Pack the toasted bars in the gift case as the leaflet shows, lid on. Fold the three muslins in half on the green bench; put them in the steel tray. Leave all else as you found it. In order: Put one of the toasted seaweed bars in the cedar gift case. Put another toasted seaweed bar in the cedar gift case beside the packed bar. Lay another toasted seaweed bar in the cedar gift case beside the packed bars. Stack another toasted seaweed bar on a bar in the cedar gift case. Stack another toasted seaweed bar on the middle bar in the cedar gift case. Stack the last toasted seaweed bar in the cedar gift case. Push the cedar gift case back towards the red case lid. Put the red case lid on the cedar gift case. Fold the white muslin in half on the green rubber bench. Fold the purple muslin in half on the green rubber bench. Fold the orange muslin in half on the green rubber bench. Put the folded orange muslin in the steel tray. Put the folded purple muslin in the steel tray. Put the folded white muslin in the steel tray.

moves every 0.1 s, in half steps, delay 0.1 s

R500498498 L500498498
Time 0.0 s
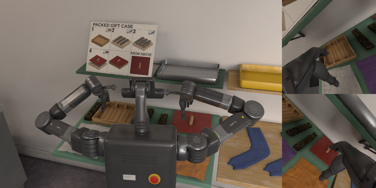C530 R552709557500600500511500599096t515488623i521606624m504606625r487607622l472604602e622681509 L442710582500600500489500401096t515512623i521394624m504394625r487393622l472396602e377699527

B500503499
B501512495
B503525489
B505538484
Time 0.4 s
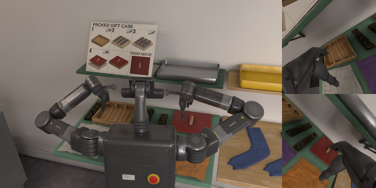C530 R551709557500600500512500599096t515488623i521606624m504606625r487607622l472604602e621681508 L442710583500600500488500401096t515512623i521394624m504394625r487393622l472396602e376699527

B506548480
B506557477
B507562474
B508564473
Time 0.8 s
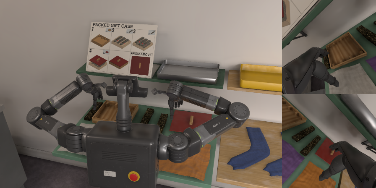C530 R536709558500600500518500598096t515488623i521606624m504606625r487607622l472604602e605681506 L428710591500600499482499402096t515512623i521394624m504394625r487393622l472396602e361699538

B508565472
B508561474
B507556476
B506548480
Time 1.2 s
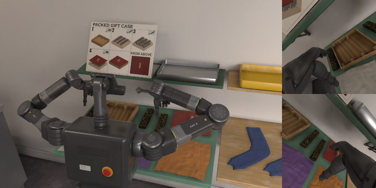C530 R518709562500600500525500597096t515488623i521606624m504606625r487607622l472604602e583681503 L413710602500600499475500403096t515512623i521394624m504394625r487393622l472396602e343699555

B504539484
B503527489
B501514494
hold
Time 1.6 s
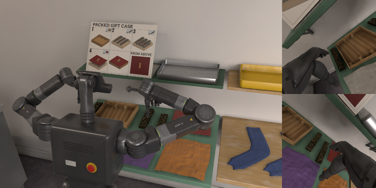C530 R508708564500600500530500596096t515488623i521606624m504606625r487607622l472604602e569681503 L405710609500600499471500404096t515512623i521394624m504394625r487393622l472396602e331699567

hold
hold
hold
hold
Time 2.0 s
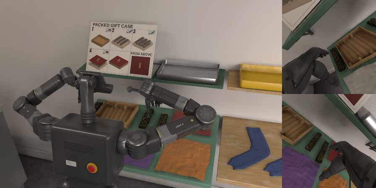C530 R509709563500600500530500595096t515488623i521606624m504606625r487607622l472604602e568681503 L406710609500600500470500404096t515512623i521394624m504394625r487393622l472396602e331699567

hold
hold
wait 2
Rr500498500
Ri501500500m501500500r500475500l501490505
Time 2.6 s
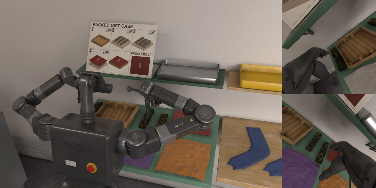C530 R508709564500600500530500595096t515488623i521606624m504606625r487607622l472604602e568681503 L405710609500600500471500404096t515512623i521394624m504394625r487393622l472396602e331699567

Ri502500500m502500500r501445484l504460505
Rr502440459l507438484
Ri502500500r503460446l506447457
Rr502486464l503474455
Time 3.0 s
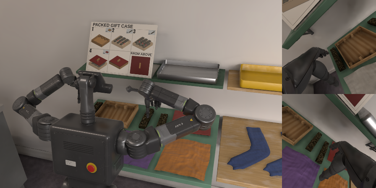C530 R508709564500600500530500595096t515488623i523605624m506606625r488554606l476564607e568681503 L405710609500600500471500404096t515512623i521394624m504394625r487393622l472396602e331699567

Rl500497472
Rr500500498l500500493
Rr500500496l500501496
Lr500503501
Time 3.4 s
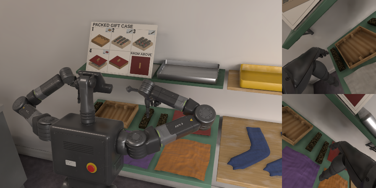C530 R508709564500600500530500595096t515488623i524605624m506606625r490540570l478539562e568681503 L405710609500600500471500404096t515512623i521394624m504394625r487393622l472396602e331699567

Rr500500498l501500498 Li501500500m501500500r500525500l501510505
Rr500500499l501500499 Li502500500m502500500r501555484l504540505
Lr502560458l507562484
Li502500500r502540446l506553458
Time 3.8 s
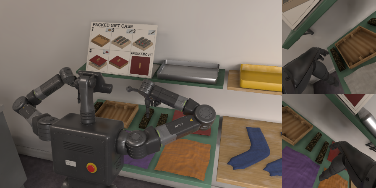C530 R508709564500600500530500595096t515488623i524605624m506606625r490540567l479539560e568681503 L405710609500600500471500404096t515512623i522395624m505394625r488420621l473409608e331699567

Ll503527456
Ll500504472
Lr500500495l500500492
Rt500503501i500494501m500497500 Lt500497501i500506501m500503500l501499495
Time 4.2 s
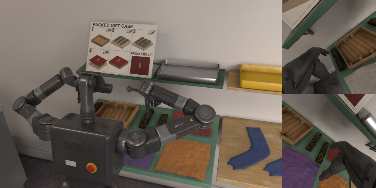C530 R508709564500600500530500595096t515488623i524605624m506606625r490540566l479539559e568681503 L405710609500600500471500404096t515512623i524395624m506394625r490460568l478462564e331699567

R498502500500496500500t500509501i500488501m500491500 L500502498500504500500t500491501i500512501m500509500l501499497
R498508504502490498500t500512501i500486501m500488500 L500506498502510500500t500489501i500514501m500512500
R497514508502482498500t500511500i500488500m500488500 L498512500504518501500t500489500i500512500m500512500
R495518509502476496500t500511500i500490500m500488500 L498516500504524501500t500489500i500511500m500512500
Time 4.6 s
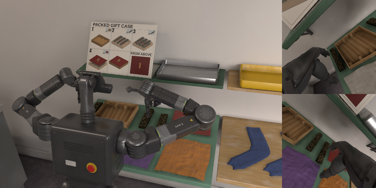C530 R508710564500600500527500596085t515496624i524594626m506598625r490540566l479539559e568682503 L405711609500600500468500405085t515504624i524406626m506402625r490460566l479461560e330699567

R492524513504472497500t500506500i500496500m500490500 L498522498506528501500t500487500i500504500m500512500
R492528515504468497500t500507500i500497500m501495500 L498526498506530501500t500493500i500504500m500505500
R494530515504466497500t500502500m501500500 L498526498506534501500t500495500i500503500m500505500
R494530515504466497500t500511500i500494500m500496500r500501498l500500499 L498524500506534501500t500496500i500503500
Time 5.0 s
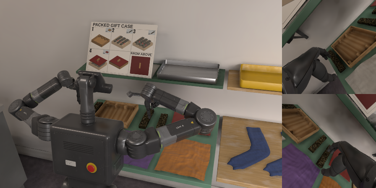C530 R507714567503600502508497600065t515506624i524586626m506586625r490540566l479539559e569686501 L405716609500600503451503413061t515491624i524415626m506415625r490460566l479461560e326701562

R492530515504466497500t500502500i500499500m500498500r500501500l500500501 L498526502506534501500t501483499i499508500m500509499r500499498l500500498
R492528515504466497500t500509500i500496500m500495500r500500499l500500499 L500526500506534501500t500496500i500502500m500502500r500499500l501500500
R492528515505466495500t500497500i500502500m500501500r500500501l500500501 L498526500506534501500t500502500i500499500m500499500r500500501l500500501
R492528515505466495500m500501500 L498526500506532501500l500500501
